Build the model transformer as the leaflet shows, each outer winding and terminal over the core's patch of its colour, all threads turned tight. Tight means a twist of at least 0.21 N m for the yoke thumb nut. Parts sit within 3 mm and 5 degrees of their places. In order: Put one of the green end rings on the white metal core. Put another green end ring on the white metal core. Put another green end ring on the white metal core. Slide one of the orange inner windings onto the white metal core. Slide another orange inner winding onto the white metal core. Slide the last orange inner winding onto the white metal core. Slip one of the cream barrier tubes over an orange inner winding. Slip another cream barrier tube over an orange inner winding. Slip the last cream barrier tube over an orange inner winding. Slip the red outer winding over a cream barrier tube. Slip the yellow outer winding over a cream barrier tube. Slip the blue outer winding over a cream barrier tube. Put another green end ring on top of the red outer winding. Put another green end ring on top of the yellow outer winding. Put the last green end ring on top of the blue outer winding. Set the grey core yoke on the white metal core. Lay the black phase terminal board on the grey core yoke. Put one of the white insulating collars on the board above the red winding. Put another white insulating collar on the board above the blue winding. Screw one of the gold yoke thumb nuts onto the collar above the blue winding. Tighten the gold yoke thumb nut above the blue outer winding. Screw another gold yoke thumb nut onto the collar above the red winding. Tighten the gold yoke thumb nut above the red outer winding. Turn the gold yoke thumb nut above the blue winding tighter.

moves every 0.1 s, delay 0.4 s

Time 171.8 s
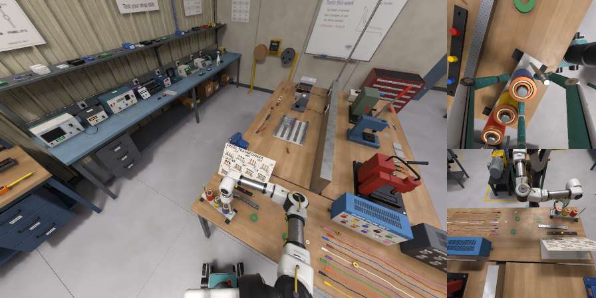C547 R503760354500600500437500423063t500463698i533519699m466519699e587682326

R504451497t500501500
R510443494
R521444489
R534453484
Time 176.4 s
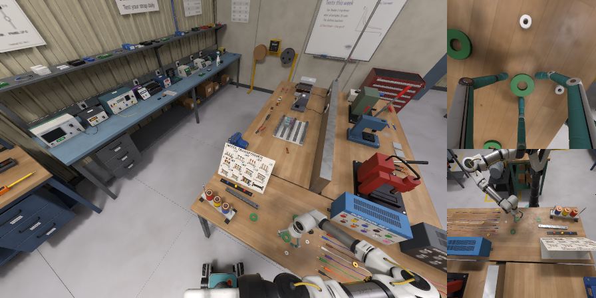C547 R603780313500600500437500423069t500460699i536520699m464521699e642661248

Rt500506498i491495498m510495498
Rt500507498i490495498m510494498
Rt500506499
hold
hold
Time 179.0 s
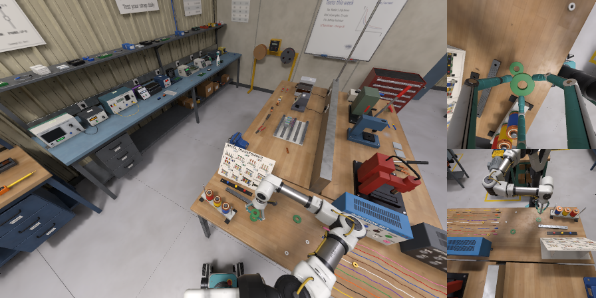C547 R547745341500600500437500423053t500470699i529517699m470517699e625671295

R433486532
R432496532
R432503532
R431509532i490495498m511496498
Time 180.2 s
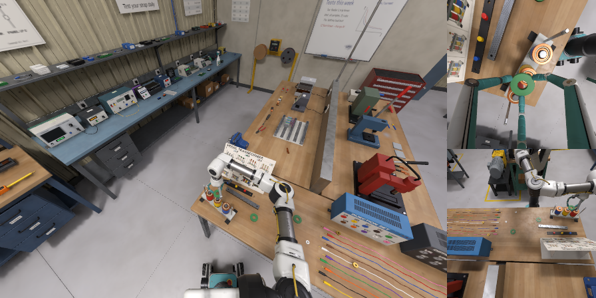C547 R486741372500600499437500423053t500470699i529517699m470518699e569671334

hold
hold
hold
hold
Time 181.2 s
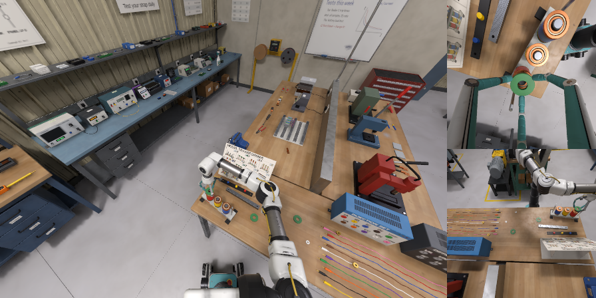C547 R474746378500600500437500423053t500470699i529517699m470518699e553673336

R499511499
R499509499
R499507499
R499504499
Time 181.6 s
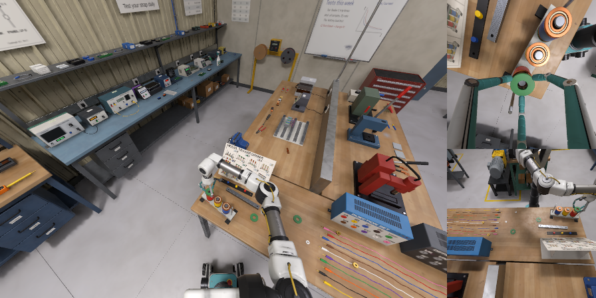C547 R473749378500600500437500423053t500470699i529517699m470518699e552675336

hold
hold
hold
Rt500503500i492497499m508497499
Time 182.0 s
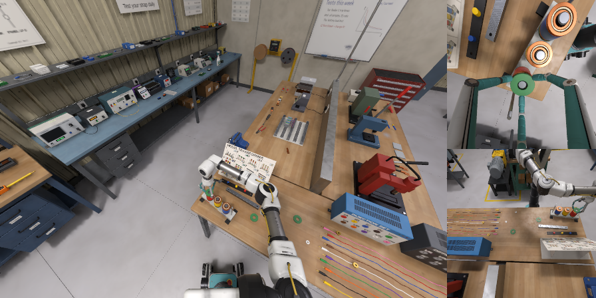C547 R473751378500600500437500423053t500470699i529517699m470518699e552676336

Rt500501500i497499500m503499500
Rt500499500i501500500m499500500
Rt500499500i501501500m499501500
Rt500498500i502501500m499501500
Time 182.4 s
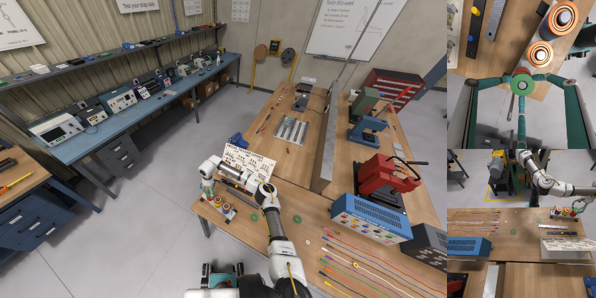C547 R473752378500600500437500423053t500470699i529517699m470518699e552676336

Rt500498500i502501500m498501500
Rt500496500i503502500m497502500
Rt500495500i502501500m498501500
hold
Rt500497500m500499500
Rt500496500i502501500m498500500
R500494499m498501500
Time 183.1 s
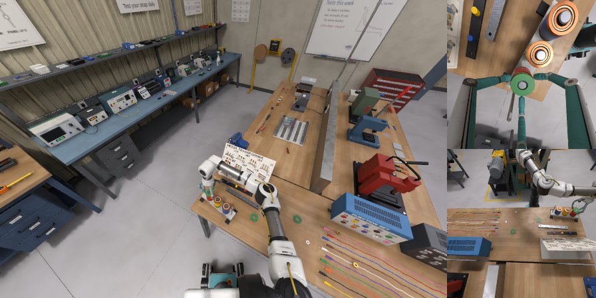C547 R473752379500600500437500423062t500465699i533519699m467520700e552676336

R503489498
R512483496
R523481493
R539483489
R552487486
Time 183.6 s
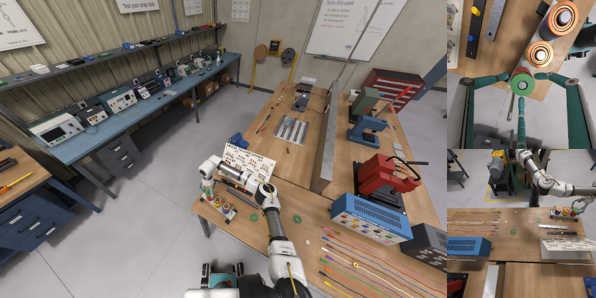C547 R473752378500600500437500423068t500460699i535520699m465520700e552676336

R563494484
R568500482
R571504482
R571506481
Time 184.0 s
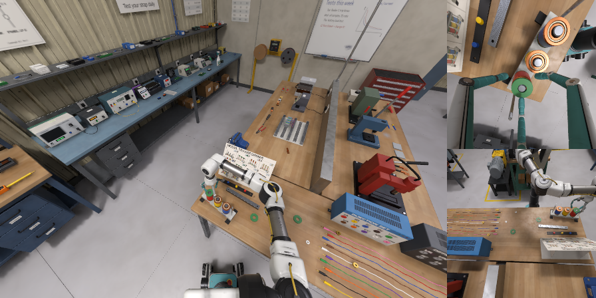C547 R480747377500600500437500423069t500459699i535520699m465521700e559674335

R571507481
R571508481
R571508482
R571508482
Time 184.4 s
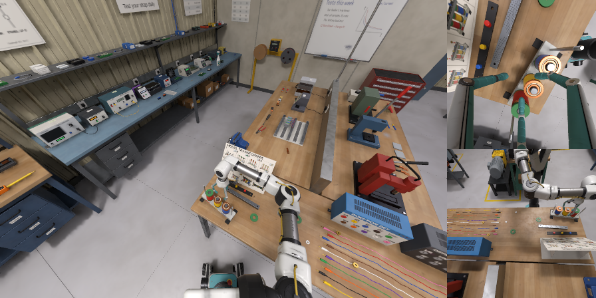C547 R503746372500600501437500423069t500459699i535520699m465521700e584674329

R571508481
R571507481
R572507482
R572508482e545493452
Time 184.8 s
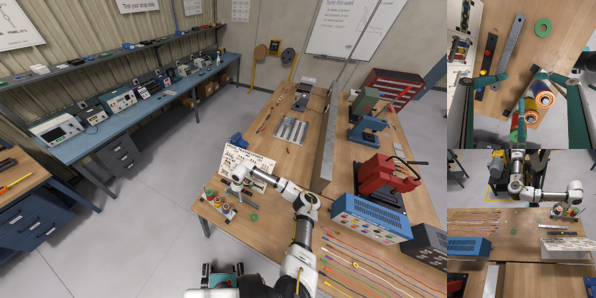C547 R522749367499600501437500423069t500459699i535520699m465521700e599675321

R572508482e542490451
R571508481
R571507481
R571507481
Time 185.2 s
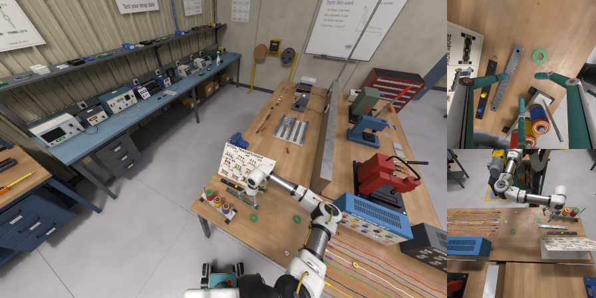C547 R545752362499600500437500423069t500459699i535520699m465521700e615674307

R572507482
R572508482
R572508482
R571509482
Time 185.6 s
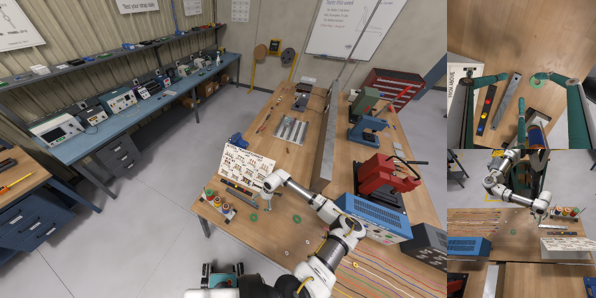C547 R567755357500600500437500423069t500459699i535520699m465521700e628671292

R570511482
R570515482
R568520482
R565524483
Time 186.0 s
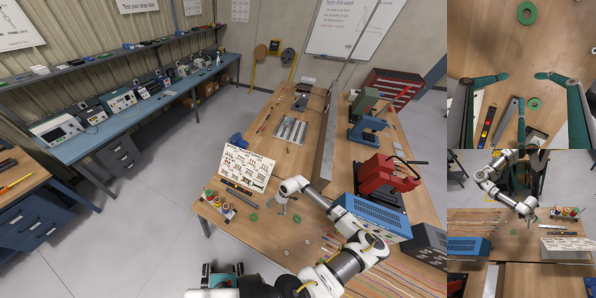C547 R590757351500600500437500423069t500459699i535520699m465521700e635669276

R557526485
R547526488
R532522491
R520516494
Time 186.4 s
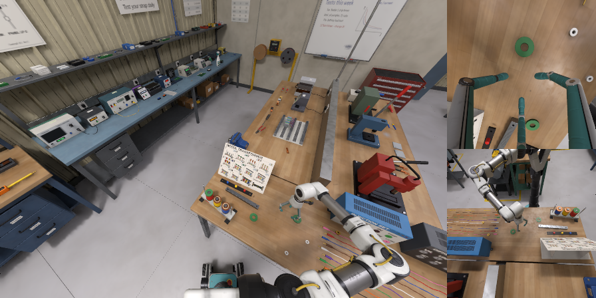C547 R612762346499600500437499423069t500459699i535520699m465521700e639666264

R510509496
R504504498
hold
hold
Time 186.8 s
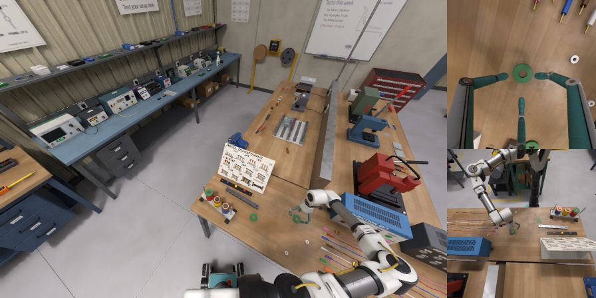C547 R628771343499600500437500423069t500459699i535520699m465521700e640666260

hold
hold
R498501499
R498504499
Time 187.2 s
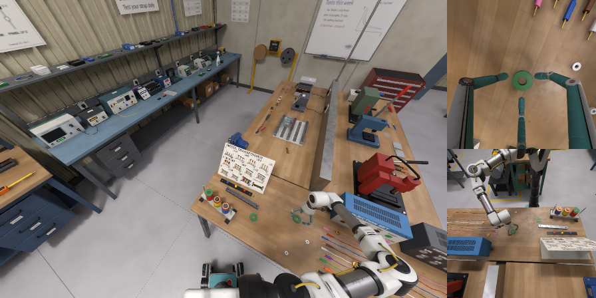C547 R631773342500600500437500423069t500459699i535520699m465521700e640666259

R498509499
R498513499
R498515499
R499514499
R499510499
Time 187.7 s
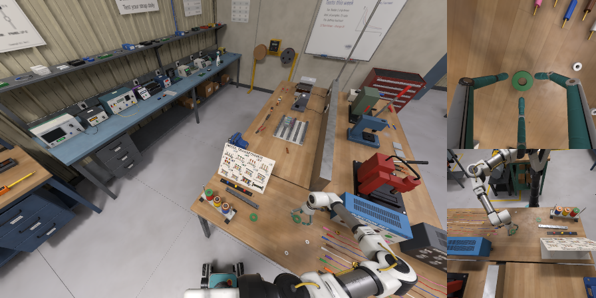C547 R630774342500600500437500423069t500459699i535520699m465521700e640666260

R499506499
hold
hold
hold
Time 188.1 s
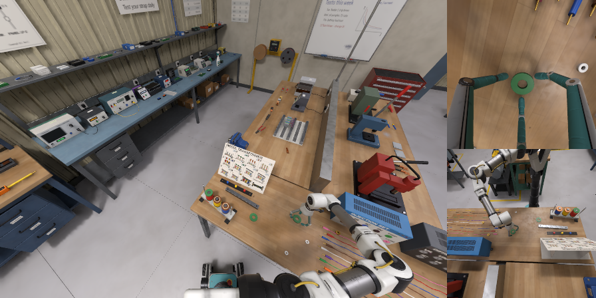C547 R630779342500600500437500423069t500459699i535520699m465521700e640668261

Rt500505500i496497500m505497500
Rt500511500i491494500m510494500
Rt500503500i496497500m505497500
R499499498t500507499i491495498m510494498
Ri492496498
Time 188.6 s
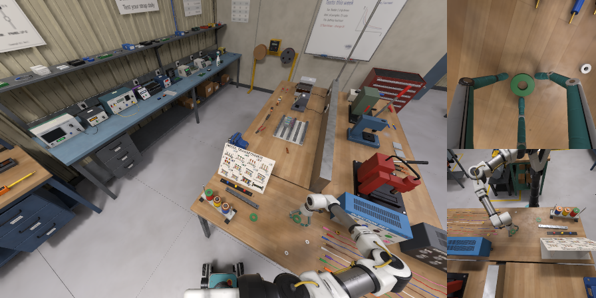C547 R630781342500600500437500423068t500459699i535520699m465521700e639668261

Rt500507499i491496498m509495498
Ri491496499
hold
Rm509496498
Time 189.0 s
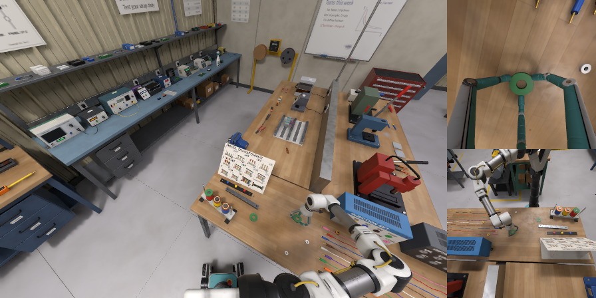C547 R630781342500600500437500423052t500468699i529516699m472516699e639668261

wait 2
R498497499
R497493500
R492485501
R484476502
R472467504
R460461505
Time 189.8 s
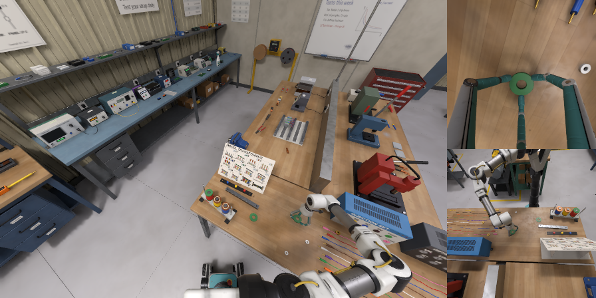C547 R630780342500600500437500423052t500468699i528516699m472516699e639668261

R450459507
R442460509e497496516
R436465510
R433470511
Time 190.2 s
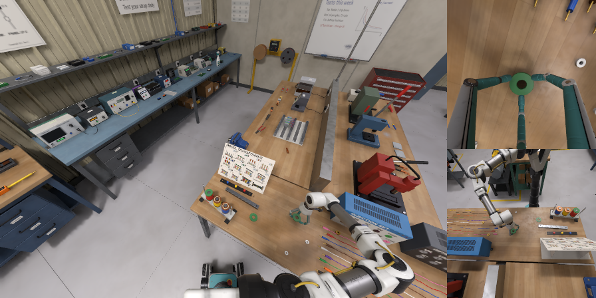C547 R626775342500600500437500423052t500468699i528516699m472516699e640667261

R430476511
R428480511
R427483511
R427484511
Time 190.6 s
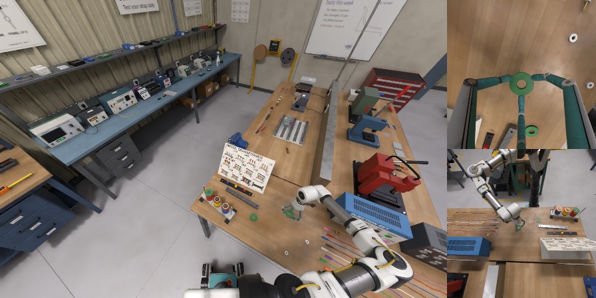C547 R608762346500600501437500423052t500468699i528516699m472516699e638666266

R427485511
R427485511
R426485511e471505549
R426485511
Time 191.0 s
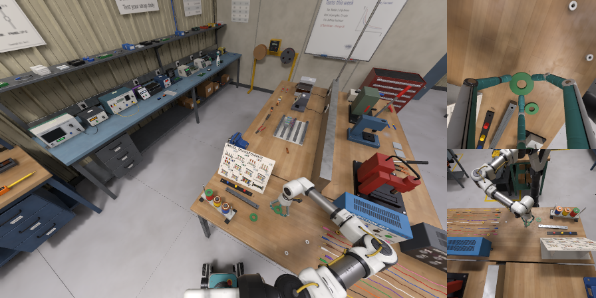C547 R588756349500600500437500423052t500468699i528516699m472516699e635668275

R426485511
R426485511
R426485511
R426485511
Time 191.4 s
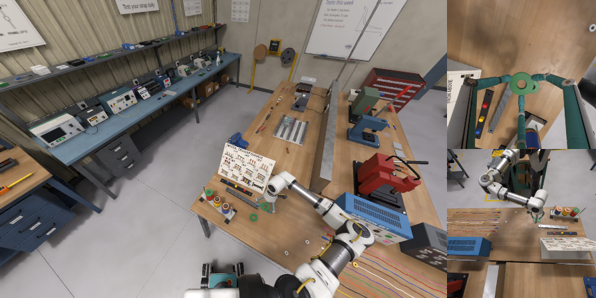C547 R563752353500600500437500423052t500468699i528516699m472516699e625671295

R426485511
R427486511
R427487510
R426489510i491495498m509497499
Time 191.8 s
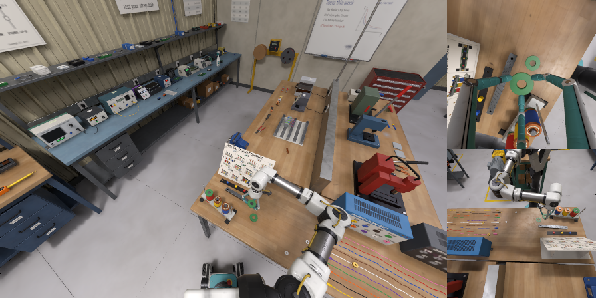C547 R543748357500600500437500423052t500468699i528516699m472516699e616672306

R426493511e440498533
R427497511
R434502509
R444505508
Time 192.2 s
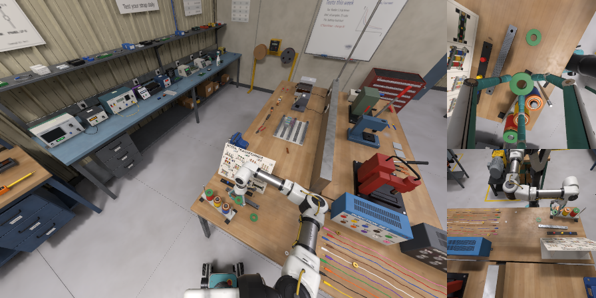C547 R521744361500600500437500423052t500468699i528516699m472516699e600673320

R459506505
R473506503
hold
hold
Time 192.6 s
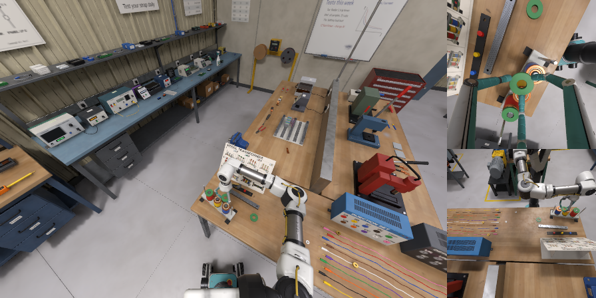C547 R497743365500600499437500423052t500468699i529516699m472517700e577673332

hold
hold
R498501499i490496498m509495498
R497503499
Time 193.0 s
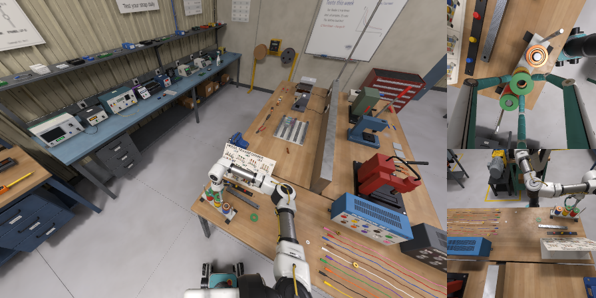C547 R489745366500600500437500423052t500468699i529516699m472517700e571674333

R497506499
R496509498
R497511498
R497512498
R498511499
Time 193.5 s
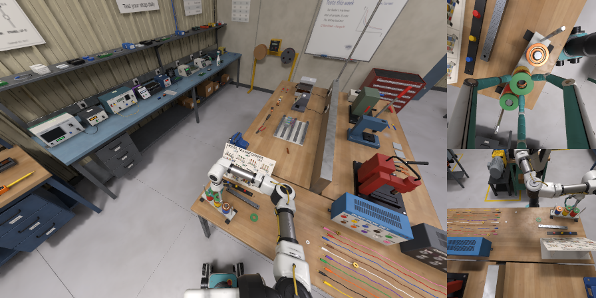C547 R488745366500600500437500423052t500468699i528516699m472516700e571674333

R499509499
R499506499
R499504499
hold
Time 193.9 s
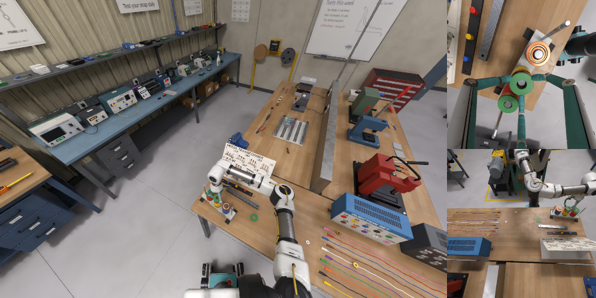C547 R488749366500600500437500423052t500468699i528516699m472516700e570676333

hold
hold
hold
Rt500502500i495498499m505498499
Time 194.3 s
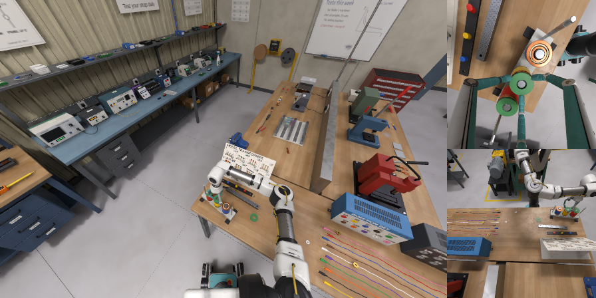C547 R488752366500600500437500423052t500468699i528516699m472516700e570677333

Rt500501500i500500501m500500501
Rt500499500i501501500m499500500
Rt500498500i501501500m499501500
Rt500498500i502501500m498501500
Rt500497500i502501500m498502500
Rt500497500i503502500m497502500
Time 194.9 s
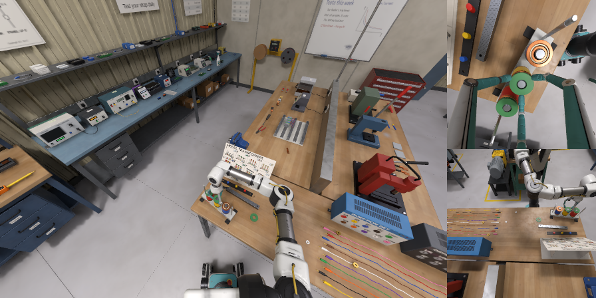C547 R488752366500600500437500423055t500467699i530517700m470517700e570677333

Rt500497500
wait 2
R500496499t500496500i503502500m497502500
R500492498
R504483497
R511475495
R522467492500501500500
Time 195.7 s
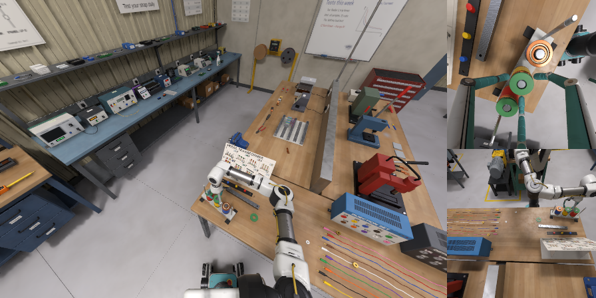C547 R488752366500600500437500423063t500462699i533519700m467519700e570677333

R535463487500502500500
R545464483500504500500
R552468481500504499500
R554479480499504499500
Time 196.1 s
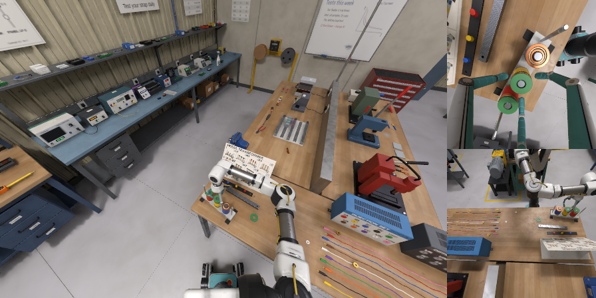C547 R490747365500600500437500423069t500459699i536521700m464521700e572676333

R555494481499504499500
R554510481499504500500
R552525481499504500500
R551535481500504500500
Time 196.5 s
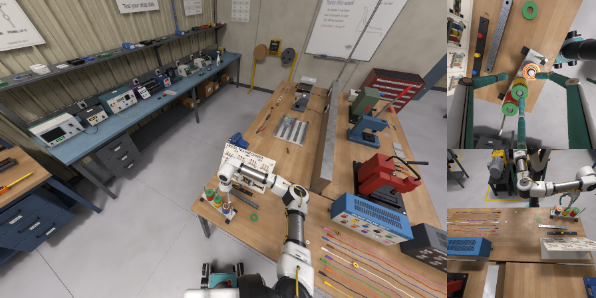C547 R504736361500600501434500425070t500459699i536521700m464521700e584671329

R549541482500504499500
R549544483500504499500
R548545483500504499500
R549545483500504500500
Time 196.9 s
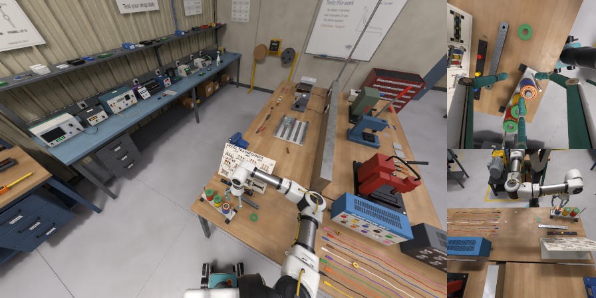C547 R522741355499600500430500428070t500459699i536521700m464521700e603672318

R549545482500504500500e534507460
R545543483500503500500
R539541485500503500500
R529534489
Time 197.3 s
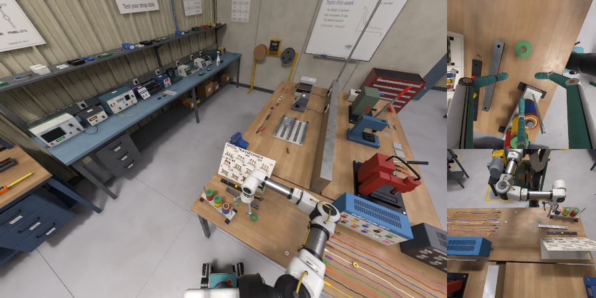C547 R536754350500600500428500431070t500459699i536521700m464521700e612676310

R519526492
R510516495
hold
hold
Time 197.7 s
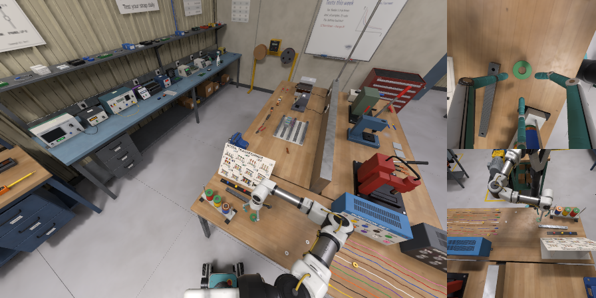C547 R549768346500600500425500434070t500459699i536521700m464521700e621679298

R499500499
hold
hold
hold
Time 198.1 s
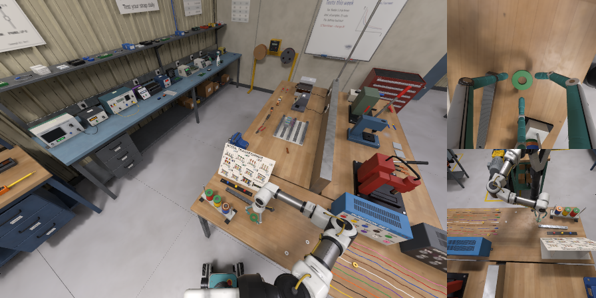C547 R553773344500600500425500434070t500459699i536521700m464521700e624680294

R499501499
R499504499
R499510499
R498514499
R498516499
R499515499
R499511498
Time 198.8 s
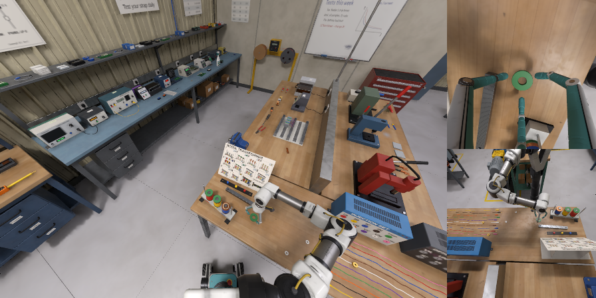C547 R553774344500600500425500434070t500459699i536521700m464521700e624680294

R499507498
hold
hold
Rt500503500i497499500m502498500
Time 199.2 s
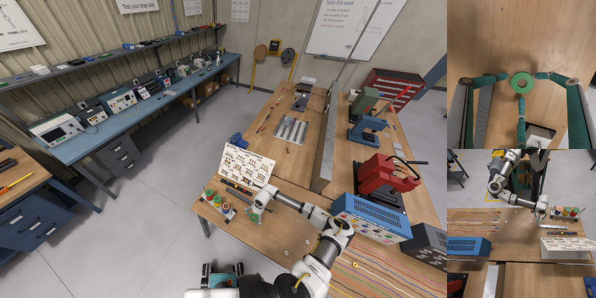C547 R553779344500600500425500434070t500459699i536521700m464521700e623683295

Rt500508500i493496500m507495500
Rt500501500i499499500m501499500
Rt500504500i493496499m508496499
Rt500507499i490494498m510494498
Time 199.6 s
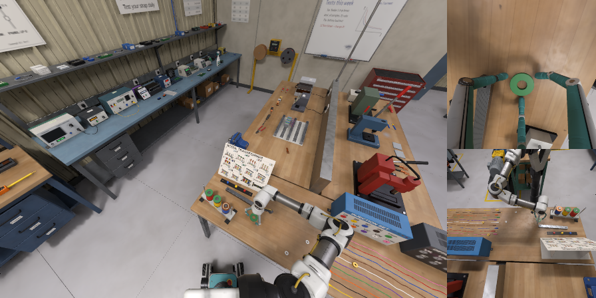C547 R553781344500600500425500434069t500459699i536521700m465521700e623683295

Rm510494498
Rt500507499i492496499m508495499
Rt500507499i492496499
hold
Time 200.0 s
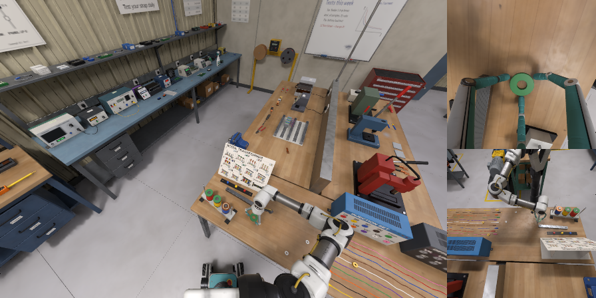C547 R553781344499600500425500434057t500464699i531517699m470517699e623683295

hold
R499497499
R498494499
R495485500t500506499m509496498
R490475501
R481463503500499499500
R474454504500498499500
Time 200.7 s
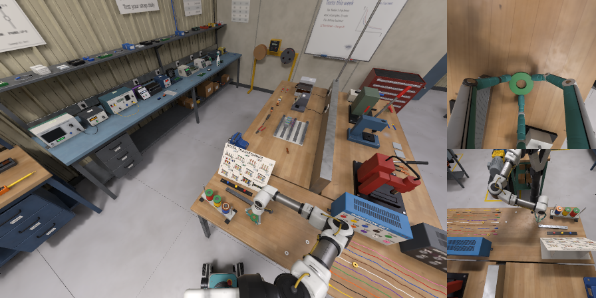C547 R553781344500600500425500434052t500467699i528516699m472516699e623683295

R466447506500496499500e487485523
R462444506500496500500e483484526
R459442506500496500500e481482528
R459442506500496500500
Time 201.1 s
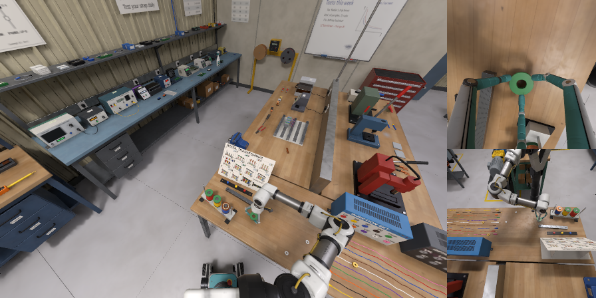C547 R551775345500600500425500434052t500467699i528516699m473516699e622682296

R458443506500496500500
R458444506500496500500
R456447507499496500500
R453452507499495500500
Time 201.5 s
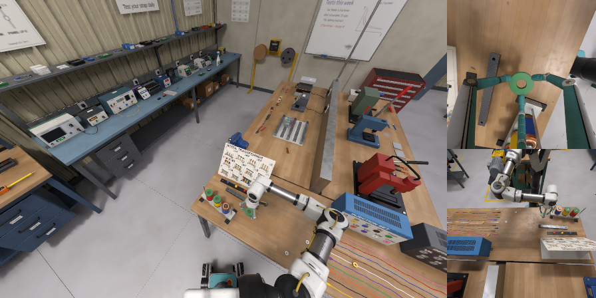C547 R540758347500600500427500431052t500467699i528516699m473516699e617677304

R449463508500495500500
R446475509500495500500
R448494508500495500500
R454512507500496500500
